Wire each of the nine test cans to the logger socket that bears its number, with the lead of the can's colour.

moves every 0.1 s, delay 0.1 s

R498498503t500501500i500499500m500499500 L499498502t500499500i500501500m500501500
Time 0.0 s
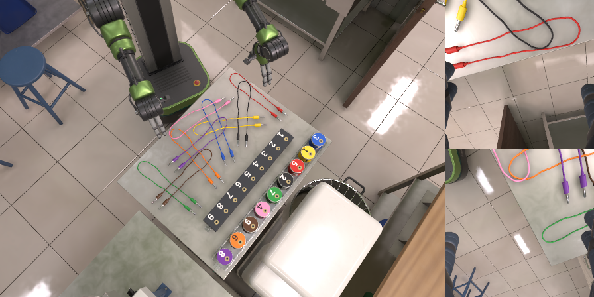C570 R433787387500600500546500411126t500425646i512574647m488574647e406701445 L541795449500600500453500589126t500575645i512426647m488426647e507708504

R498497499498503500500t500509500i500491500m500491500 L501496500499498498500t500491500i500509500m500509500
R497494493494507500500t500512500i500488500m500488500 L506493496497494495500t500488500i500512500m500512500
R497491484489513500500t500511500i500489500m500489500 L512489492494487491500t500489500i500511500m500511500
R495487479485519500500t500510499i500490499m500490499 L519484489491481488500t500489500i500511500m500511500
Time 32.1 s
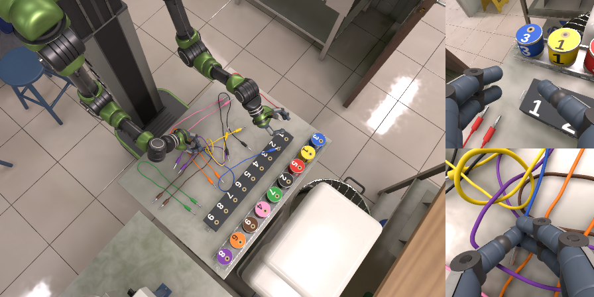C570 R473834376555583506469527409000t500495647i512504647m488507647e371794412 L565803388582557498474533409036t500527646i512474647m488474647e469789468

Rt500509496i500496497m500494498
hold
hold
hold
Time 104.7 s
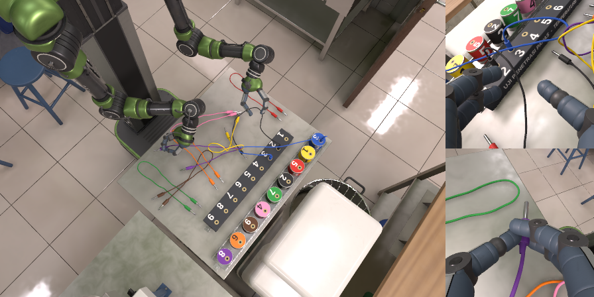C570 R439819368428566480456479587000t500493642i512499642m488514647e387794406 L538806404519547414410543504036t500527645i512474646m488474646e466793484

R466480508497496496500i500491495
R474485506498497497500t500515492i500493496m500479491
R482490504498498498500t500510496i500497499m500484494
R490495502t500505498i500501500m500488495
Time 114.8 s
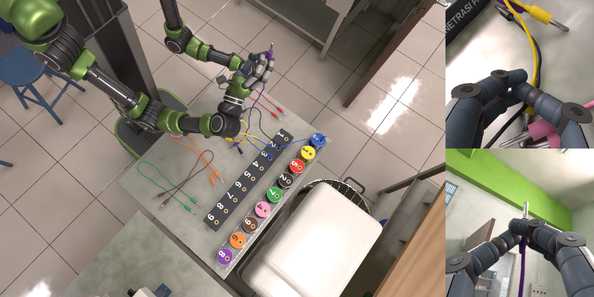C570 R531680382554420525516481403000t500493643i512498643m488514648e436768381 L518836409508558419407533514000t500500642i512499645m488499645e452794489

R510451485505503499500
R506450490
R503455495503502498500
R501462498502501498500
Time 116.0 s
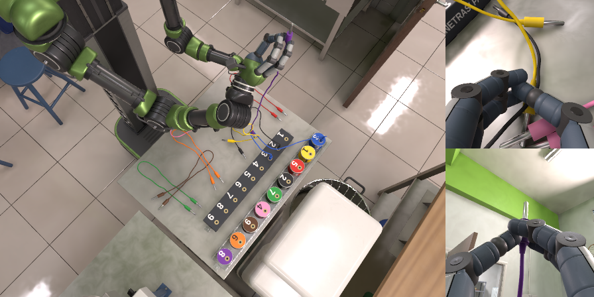C570 R536653375553417516512488401000t500493643i512497642m488514647e448753376 L518836409508558419407533514000t500500642i512499645m488499645e452794489

R498495500
R498489500500500499500
R499478500
R499468501501500498500
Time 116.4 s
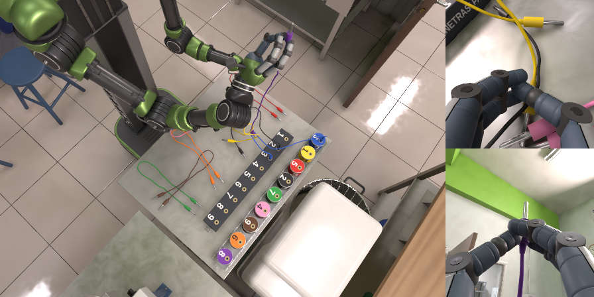C570 R536652375553417516512488401000t500493643i512497642m488514647e448752375 L518835409508558419407533514000t500500642i512499645m488499645e452794489

R498457501
R497450501501501498500
R496450500501501497500
R496456501
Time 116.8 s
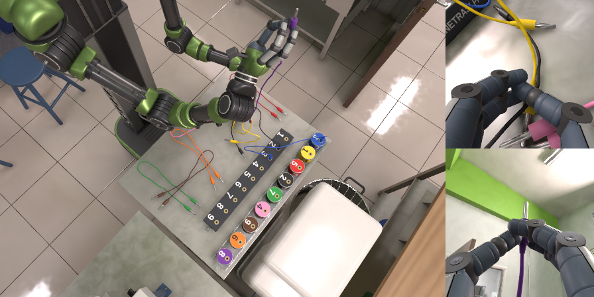C570 R536639375551416516511489401000t500493643i512497642m488514647e452744374 L519836409508558419407533514000t500500642i512499645m488499645e452794489

R496468500
R496478500500500499500
R496488500t500515492i500493496m500477489
Rt500509496i500497499m500481492
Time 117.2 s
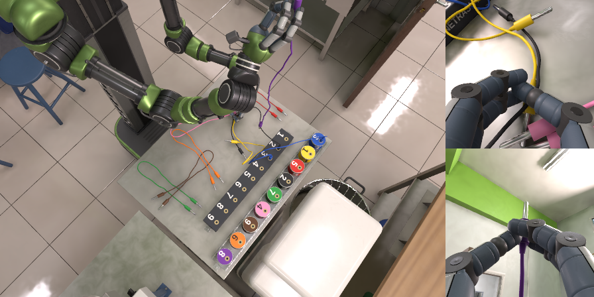C570 R535627375550415515510489401000t500493643i512497642m488514647e456736373 L518836409508558419407533514000t500500642i512499645m488499645e452794489

Rt500505499i500501501m500485494
hold
Rt500506498
Rt500507497i500499499m500486494
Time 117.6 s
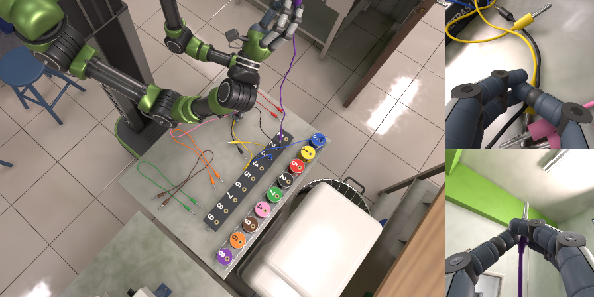C570 R535626375549414515510489401000t500492644i512498644m488514647e456735372 L518836409508558419407533514000t500500642i512499645m488499645e452794489

hold
hold
hold
hold
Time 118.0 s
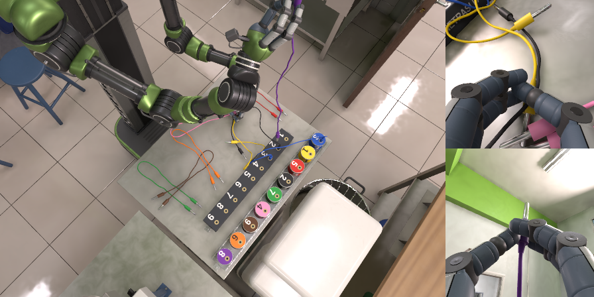C570 R535626375549414515510489401000t500492644i512498643m488514647e456735372 L518835409508558419407533514000t500500642i512499645m488499645e452794489

hold
hold
hold
hold
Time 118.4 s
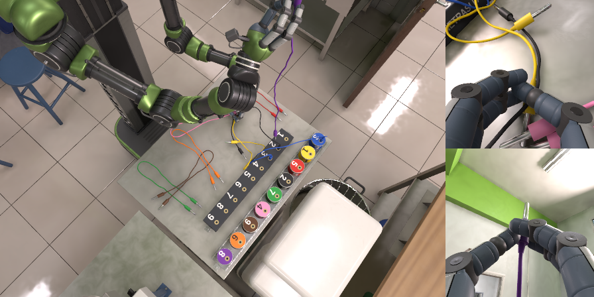C570 R535626375549414515510489401000t500492644i512498643m488514647e456735372 L518836409508558419407533514000t500500642i512499645m488499645e452794489

hold
hold
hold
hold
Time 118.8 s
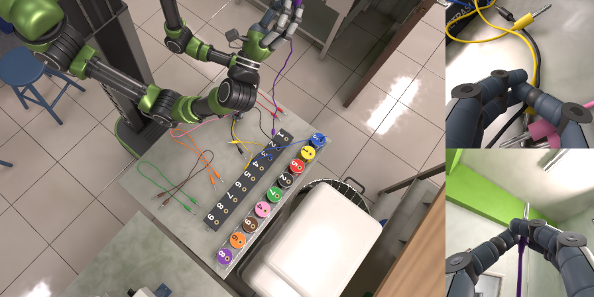C570 R535626375549414515510489401000t500492644i512498643m488514647e456735372 L518836409508558419407533514000t500500642i512499645m488499645e452794489

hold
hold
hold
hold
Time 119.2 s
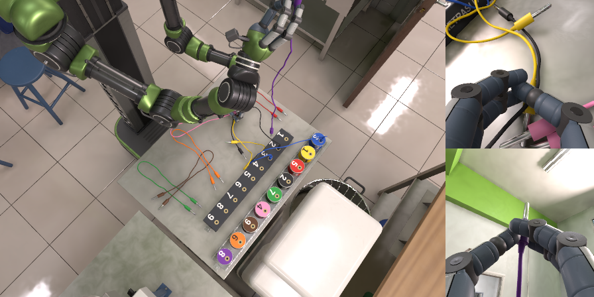C570 R535626375549414515510489401000t500492644i512498643m488514647e456735372 L518835409508558419407533514000t500500642i512499645m488499645e452794489

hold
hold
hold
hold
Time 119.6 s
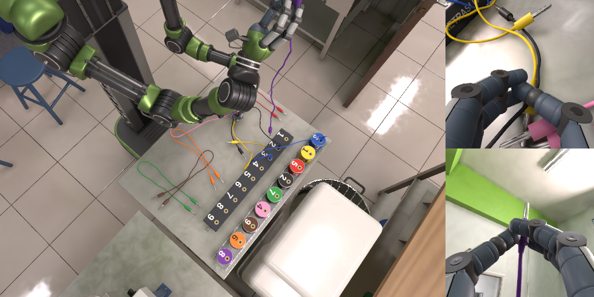C570 R535626375549414515510489401000t500492644i512498643m488514647e456735372 L518836409508558419407533514000t500500642i512499645m488499645e452794489

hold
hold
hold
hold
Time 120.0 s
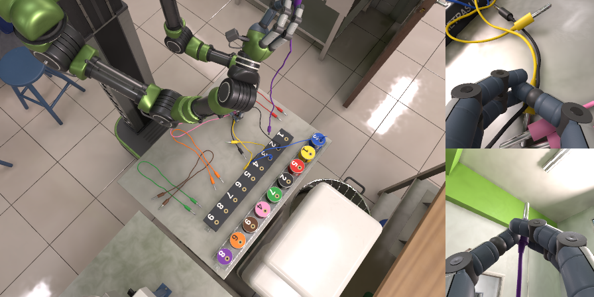C570 R535626375549414515510489401000t500492644i512498643m488514647e456735372 L518835409508558419407533514000t500500642i512499645m488499645e452794489

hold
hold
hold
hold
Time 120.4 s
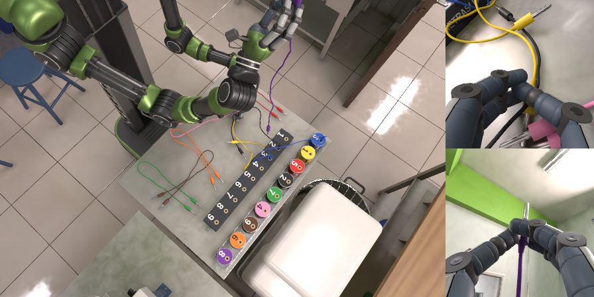C570 R535626375549414515510489401000t500492644i512498643m488514647e456735372 L518835409508558419407533514000t500500642i512499645m488499645e452794489

Rt500508496m500487495
hold
hold
hold
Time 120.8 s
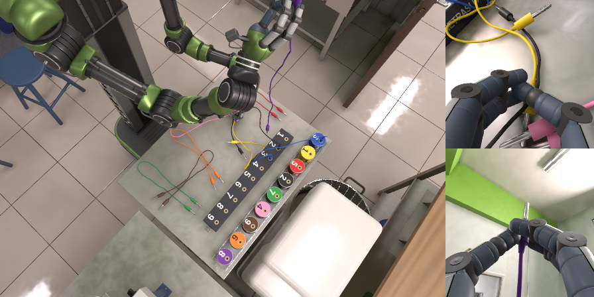C570 R535626375549414515510489401000t500492644i512499643m488514648e456735372 L518835409508558419407533514000t500500642i512499645m488499645e452794489

hold
hold
hold
hold
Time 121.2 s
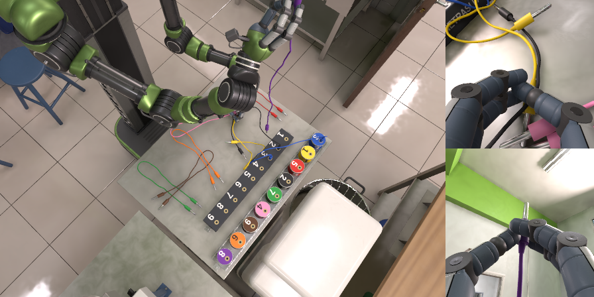C570 R535626375549414515510489401000t500492644i512499643m488514648e456735372 L518835409508558419407533514000t500500642i512499645m488499645e452794489

hold
hold
hold
hold
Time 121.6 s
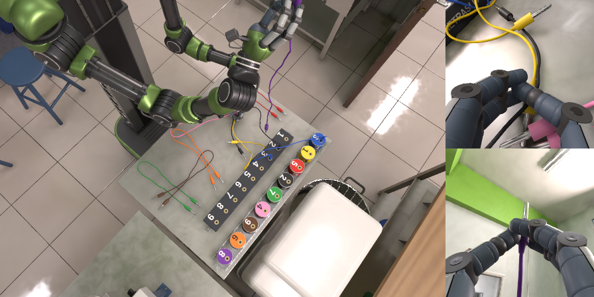C570 R535626375549414515510489401000t500492644i512499643m488514648e456735372 L518835409508558419407533514000t500500642i512499645m488499645e452794489

hold
hold
hold
hold
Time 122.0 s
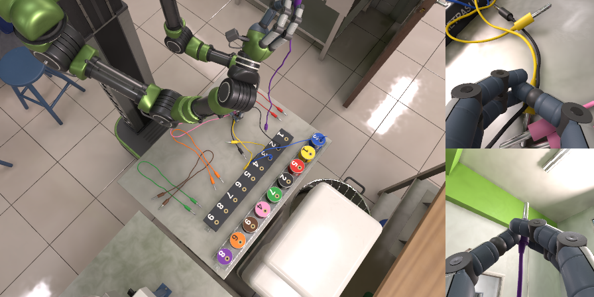C570 R535626375549414515510489401000t500492644i512499643m488514648e456735372 L518835409508558419407533514000t500500642i512499645m488499645e452794489

hold
hold
R497499499 L499497500t500486491i500513492m500514492
R495500498 L499494500t500497497i500502497m500503497
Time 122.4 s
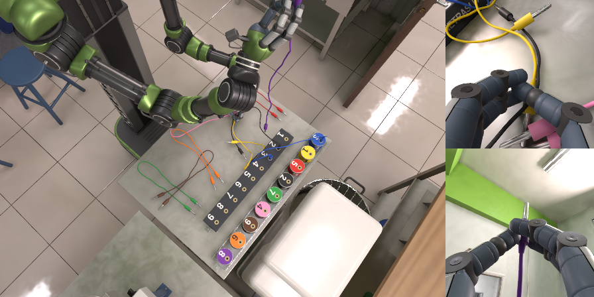C570 R535626375549414515510489401000t500492644i512499643m488514648e456735372 L518835409508558419407533514000t500500642i512499645m488499645e452794489

R491501495500498500500 L499488500t500516503i500485501m500485501
R486503493501497500500 L499481501t500526504i500476502m500476502
R480504490501496500500 L499474503
R476506487501496500500 L499469506i500485502m500485501
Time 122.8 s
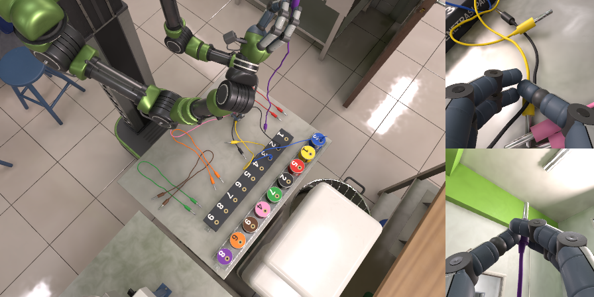C570 R533626374549414516512489401000t500492644i512499643m488514648e455736371 L519832409508558419407533514005t500511643i512489645m488489646e452794489

R471508484500494500500 L500467508499498499500
R466510482500493500500 L501468510497495497500i500497500
R460511481500492500500 L501471510496494496500
R454513480500491501500 L501475510496494496500
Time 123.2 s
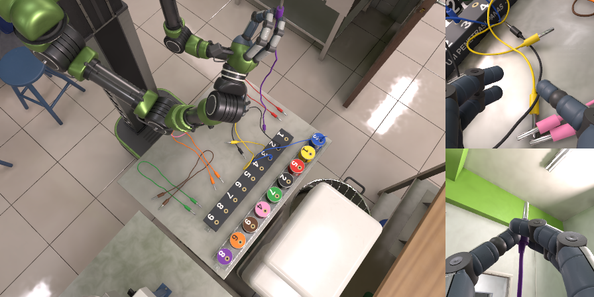C570 R524629369549415518518490402000t500492644i512499643m488514648e451741368 L519822412511557418407535512035t500527645i512475647m488475647e451795490

R448515481499490501500 L500482507
R444517481498489501500t500510495i500497498m500485494 L499488505498498498500
R441520481498489501500t500513494i500495498m500483493 L499493502499499499500
R440521482498489502500t500515493i500494497m500481492
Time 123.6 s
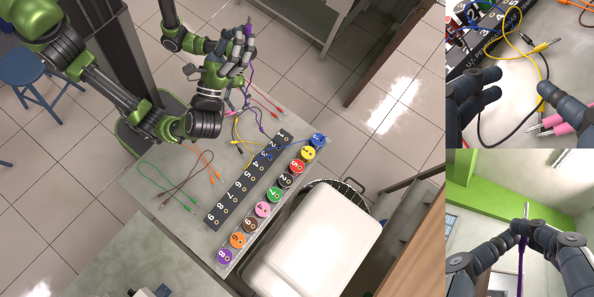C570 R510633363548415523528490404000t500492644i512499643m488514648e443748362 L519815414517554417408538506035t500527645i512474646m488474647e447795491

R440523482498489503500t500517491i500492496m500479491
R440525483498490503500t500518490i500491495m500477490
R440526484498490503500t500519489i500490494m500476489 L499500501
R440527486497491504500
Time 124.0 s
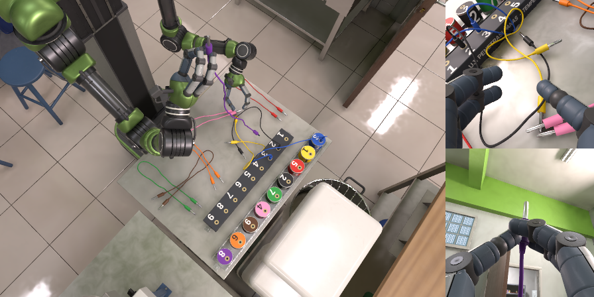C570 R490641357547418531540489409000t500493643i512498643m488514648e432756356 L520814414517553417408539505035t500527645i512474646m488474647e447795491

R440528489497491505500
R440530492497490506500
R443534495498489508500
R446538497499488510500
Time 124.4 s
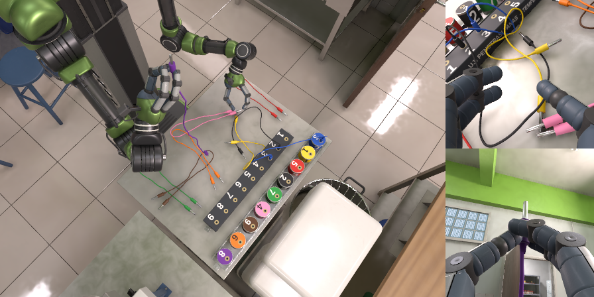C570 R468652352549422539551489415000t500494643i512497642m488514648e419765354 L519814415517553417408539505035t500527645i512474646m488474647e447795491

R450542499499487513500
R455545503499485515500
R468547510499482519500
R483548518499479522500
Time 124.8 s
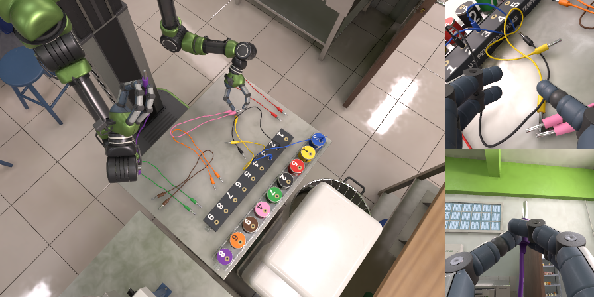C570 R452664351552428546562496422000t500494643i512497642m488514648e406774356 L519814415517553417408539505035t500527645i512474646m488474647e447795491

R500546527499476524500
R514543532498475525500
R523541534498475525500t500516492i500492496m500477489
R527540533497477526500t500517491i500492495m500476489
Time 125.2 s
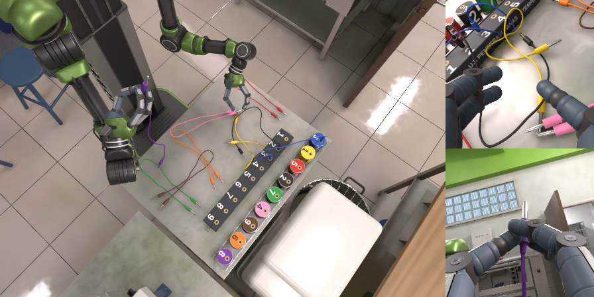C570 R448683359556445562580517443000t500494643i512497642m488514648e402780364 L519814415518553417408539505035t500527645i512474646m488474647e447795491

R531541530497480527500t500515493i500493497m500478490
R533542526497483528500t500513494i500495497m500480491
R535544523497486528500t500515493i500493497m500478490
R534545521497488528500t500517491i500491495m500476489
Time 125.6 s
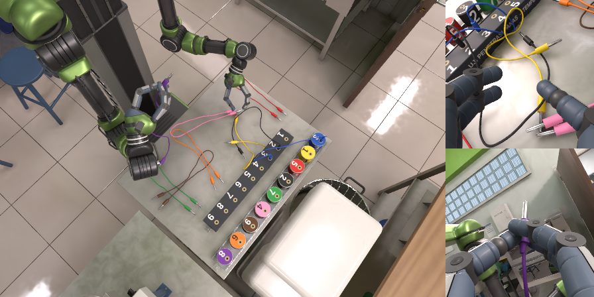C570 R457695369553461576584538461000t500493643i512497643m488514648e404782371 L520814415518553417408539505035t500527645i512474646m488474647e447795491

R534547517497490529500t500519489i500490494m500475488
R534548510498492529500
R534548498499497529500t500518490
R534547487500502528500
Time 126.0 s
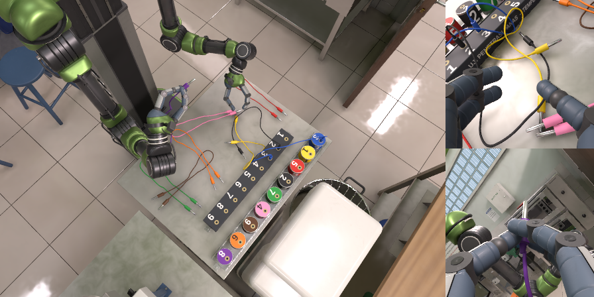C570 R471714375551483585569567472000t500494643i512497643m488514648e406784375 L519814415518553417408539505035t500527645i512474646m488474647e447795491

R532547478501505527500
R529548474502507526500
R526550473502508525500
R523551473502508525500
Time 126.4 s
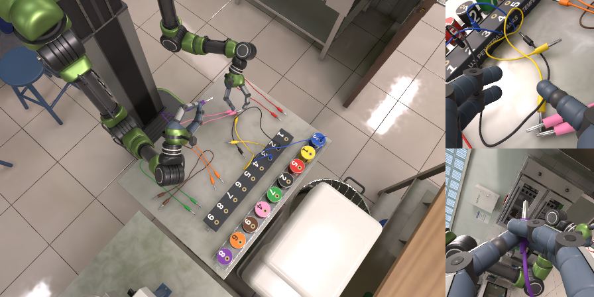C570 R482731369556499583543586472000t500494643i512497642m488514648e406784375 L519814415518553417408539505035t500527645i512474646m488474647e447795491

R520552472503508525500
R518551471503508526500
R518550468504509526500
R518546464504511526500
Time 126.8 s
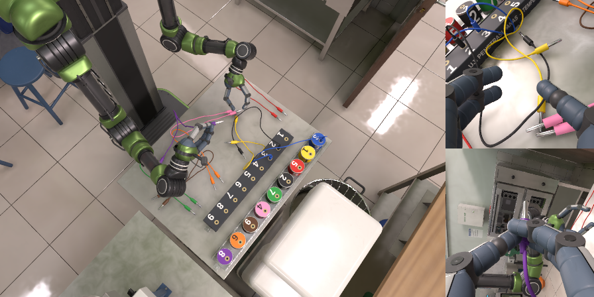C570 R490749359561513578514595473000t500494643i512497642m488514648e405784374 L519814415518553417408539505035t500527645i512474646m488474647e447795491

R518544461504513526500
R517541458504514526500
R514540456505515526500
R512539455505516526500
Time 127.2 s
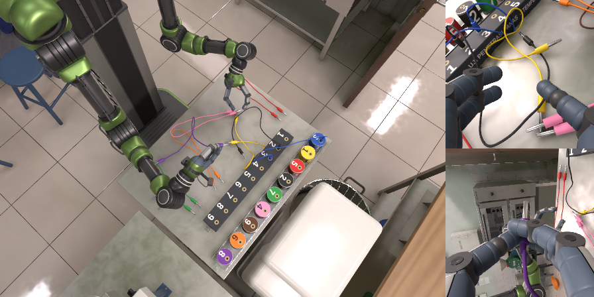C570 R497765346565528571481596479000t500494643i512497642m488514648e405782370 L519814415518553417408539505035t500527645i512474646m488474647e447795491

R508539455505517527500
R506538455506518528500
R505536455506519530500
R504535455506520531500
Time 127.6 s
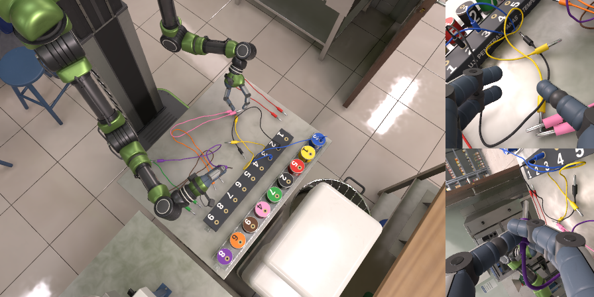C570 R500777332566542562453588490000t500494643i512497642m488514648e405779365 L519814415518553417408539505035t500527645i512474646m488474647e447795491

R504534456506521531500
R503535459506521531500
R503534462506520530500
R502533466506518528500
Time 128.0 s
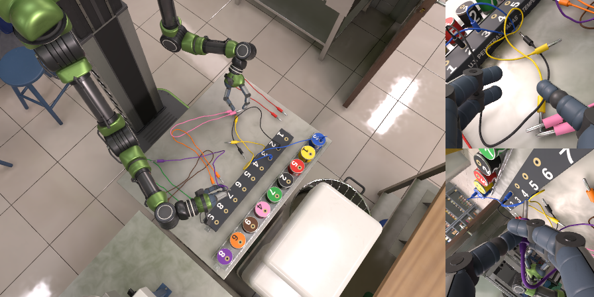C570 R501792315559562551423562514000t500494643i512497642m488514648e407776360 L519814415518553417408539505035t500527645i512474646m488474647e447795491

R502531471505515524500
R502529476504513521500
R502527481503511518500
R501524485502510515500
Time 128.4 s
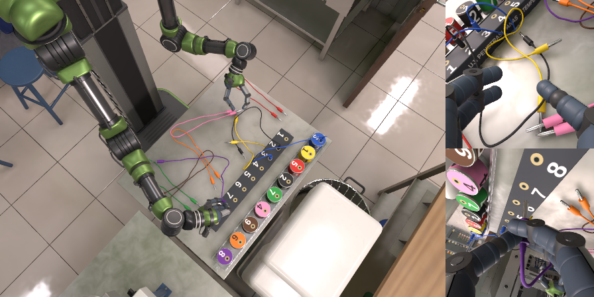C570 R502804304547575547412535533000t500494643i512497642m488514648e411770355 L519814415518553417408539505035t500527645i512474646m488474647e447795491

R501520488501508511500
R500516491501506509500
R500511494501504506500t500512494i500495497m500478490
R500507497t500506498i500499500m500483493
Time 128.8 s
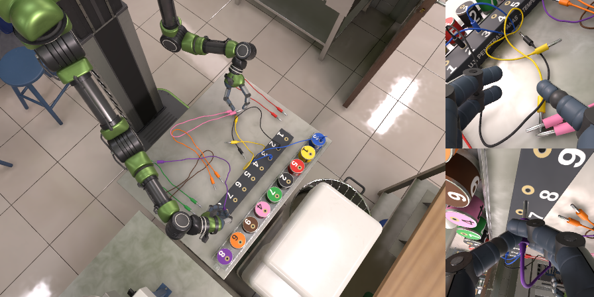C570 R502812299540580544412520543000t500494643i512497642m488514648e415766352 L519814415518553417408539505035t500527645i512474646m488474647e447795491

R500503498500501502500t500505499i500500501m500484494
R499501500
Rt500507497i500499499
hold
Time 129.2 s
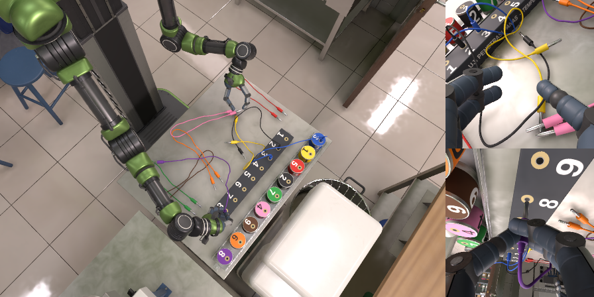C570 R502814297538581544412516545000t500492644i512498644m488514648e416764351 L519814415518553417408539505035t500527645i512474646m488474647e447795491

hold
hold
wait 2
R500498502 L500499501
R501498502
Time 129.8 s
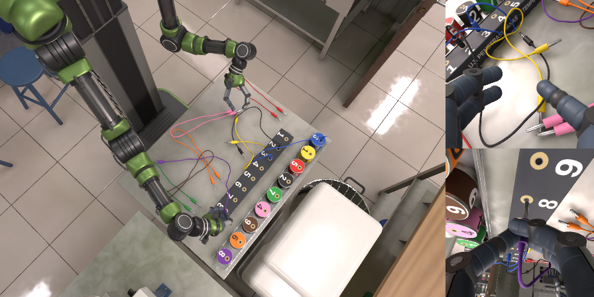C570 R502814298538581544412516545000t500492644i512498643m488514648e416765351 L519814415518553417408539505035t500527645i512474646m488474647e447795491

hold
R500499501
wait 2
R499502501500499499500
R499505502500498498500
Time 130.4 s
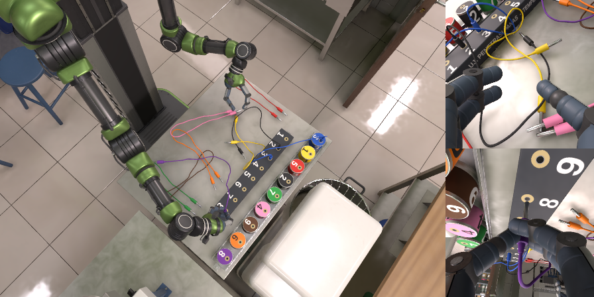C570 R503814298538581544412516545000t500492644i512498643m488514648e416764351 L520814415517553417408539505035t500527645i512474646m488474647e447795491

R500506504
R501506505
R502505505
R501505504
